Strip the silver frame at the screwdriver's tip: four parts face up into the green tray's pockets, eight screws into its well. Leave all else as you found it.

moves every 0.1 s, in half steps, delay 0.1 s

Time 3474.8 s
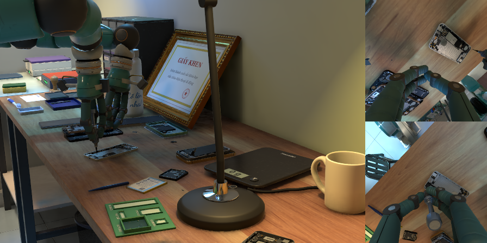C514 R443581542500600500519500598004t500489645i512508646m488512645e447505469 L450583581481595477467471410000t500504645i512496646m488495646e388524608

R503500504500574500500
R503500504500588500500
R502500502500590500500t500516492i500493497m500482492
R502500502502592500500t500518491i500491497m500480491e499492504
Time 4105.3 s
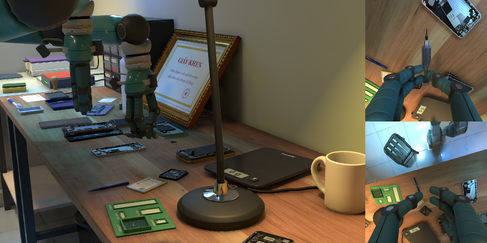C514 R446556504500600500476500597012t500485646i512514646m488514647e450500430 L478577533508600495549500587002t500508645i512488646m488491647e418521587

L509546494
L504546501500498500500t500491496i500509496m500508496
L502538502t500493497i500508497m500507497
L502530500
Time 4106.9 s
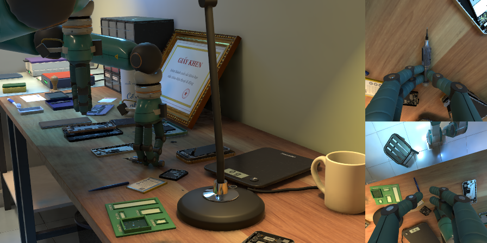C514 R446556504500600500476500597012t500485646i512514646m488514647e450500430 L481593531503600498545500589002t500509645i512488646m488491647e417527573

Lt500497499i500503499m500503499
Lt500501500i500499500m500499500
L500502500t500502500i500498500m500498500
Lt500503500i500497500m500497500
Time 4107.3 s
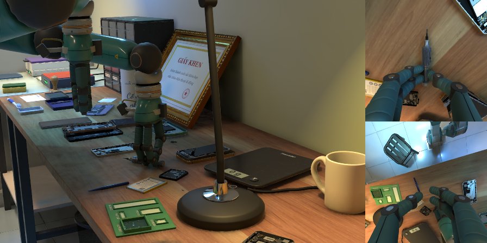C514 R446556504500600500476500597012t500485646i512514646m488514647e450500430 L481593531503600498545500589005t500510645i512486647m488489647e417527573

Lt500505500i500496500m500496500
Lt500510500i500492500m500490500
Lt500508500i500494500m500492499
L500500500m500495499
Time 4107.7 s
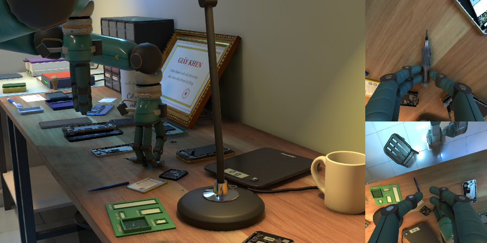C514 R446556504500600500476500597012t500485646i512514646m488514647e450500430 L481593531503600498545500589020t500518645i512480646m488482647e417527573

Lm500499500
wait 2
Lt500505500i500495500m500496500
hold
Lm500496500
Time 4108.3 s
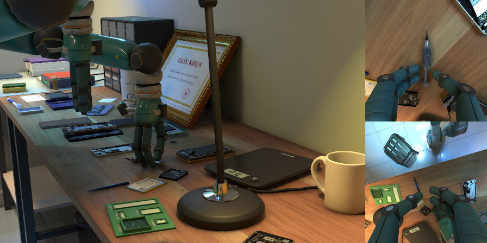C514 R446556504500600500476500597012t500485646i512514646m488514647e450500430 L481593531503600498545500589029t500523645i512476646m488478647e417527573

hold
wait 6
L500498500
L500486500
L500470500i500501500
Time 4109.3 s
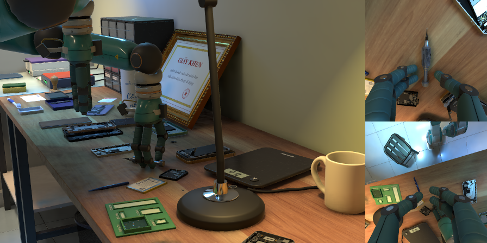C514 R446556504500600500476500597012t500485646i512514646m488514647e450500430 L481592531503600498545500589033t500525645i512474646m488476647e417527573

L500456502i500502500
L498450502
L498438500
L500426500
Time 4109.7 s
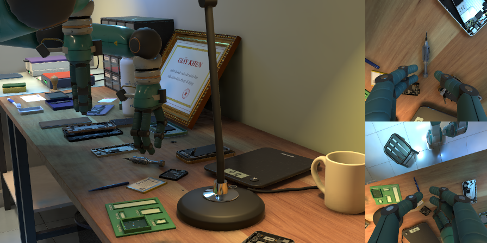C514 R446556504500600500476500597012t500485646i512514646m488514647e450500430 L480581532503600498545500589032t500525645i512476646m488476647e418521576

L500426500
L498438502
L498464502
L500486500
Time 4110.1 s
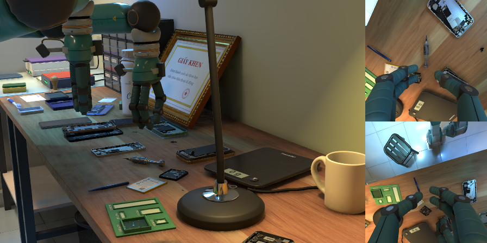C514 R446556504500600500476500597012t500485646i512514646m488514647e450500430 L480568532503600498545500589032t500525645i512476646m488476647e418514577

hold
hold
L485500523500512500500
L469496548500526500500
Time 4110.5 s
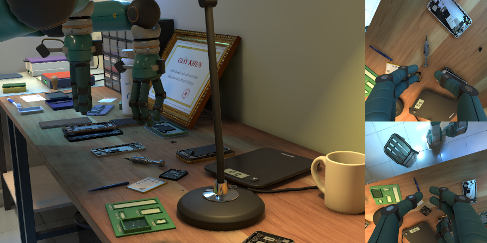C514 R446556504500600500476500597012t500485646i512514646m488514647e450500430 L479567533503600498548500588032t500525645i512476646m488476647e419514580

L458494566500532500500
L454494568500536502500
L452494569500538502500
R501502504 L454494566500538502500
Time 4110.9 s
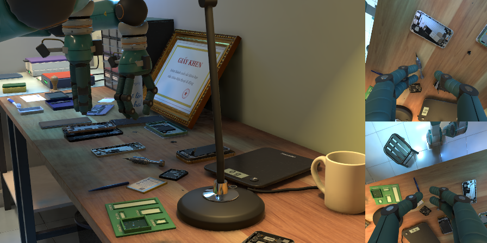C514 R446556504500600500476500597012t500485646i512514646m488514647e450500430 L470566547503600498569500573032t500525645i512476646m488476647e417516603

R506514523 L454494568500536502500
R512526547 L454494568500536502500
R518538570 L454494568500538502500
R524544583 L454492568500538502500
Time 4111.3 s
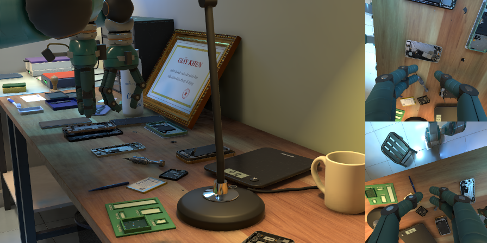C514 R448559511500600500476500597012t500485646i512514646m488514647e455503435 L461565560502600498584500554032t500525645i512476646m488476647e413516616

R525548589500498500500 L454494568500536500500
R522546588 L454492568500536500500
R519540578500500498500 L454494568502538502500
R517534568500500498500 L454494568502538502500
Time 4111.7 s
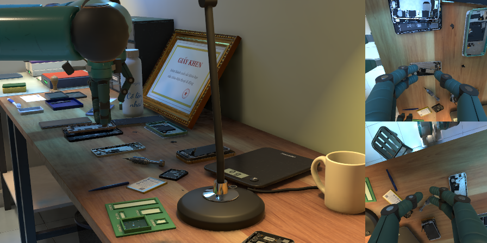C514 R453570531500600500475500597012t500485646i512514646m488514647e467517459 L450563577501600498597499525032t500525645i512476646m488476647e402516635

R517530564 L454494568500536502500
R516530562 L454492568500536500500
R516528562 L454494568500536500500
R516528560 L454494568502538500500
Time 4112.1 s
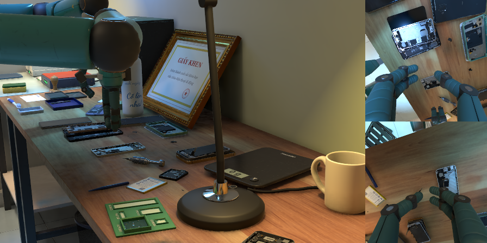C514 R456576543500600499475500597012t500485646i512514646m488514647e469521469 L441562590501600498600499502032t500525645i512476646m488476647e393516645

R516528562e502514559 L454492568502538502500
R516526560e499510557 L454492568500536502500
R515522552 L454494568500536500500
R511518541 L454494568500538500500
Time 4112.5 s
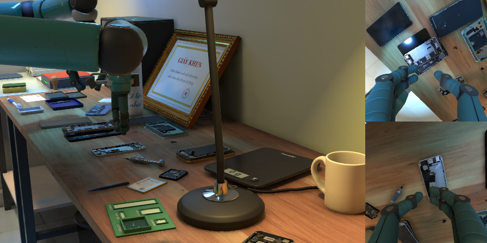C514 R460582557500600500475500597012t500485646i512514646m488514647e469525482 L431561605500600499597500474032t500525645i512476646m488476647e380514655

R506510523 L456494566502538500500
L454494566502536500500
L454492566500536500500
L456492566500536502500
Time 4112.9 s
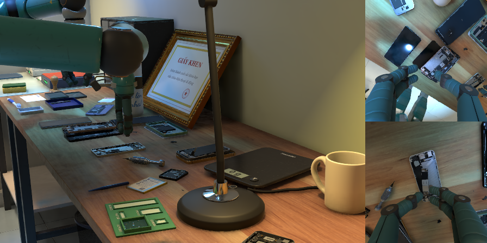C514 R461583561500600500475500597012t500485646i512514646m488514647e469526487 L420559621500600499584499446032t500525645i512476646m488476647e359511664

L463494557500532500500
L473496543500524500500
L486498525502514500500
hold
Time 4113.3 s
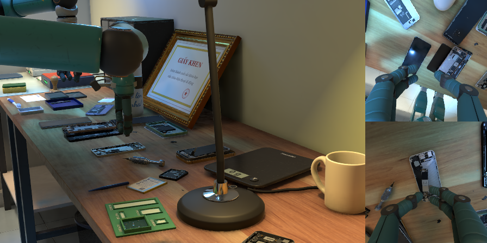C514 R461583561500600500475500597012t500485646i512514646m488514647e469526487 L414558630500600500573500432032t500525645i512476646m488476647e349508666

L500500500
hold
R498502500
R494514499
R487526496
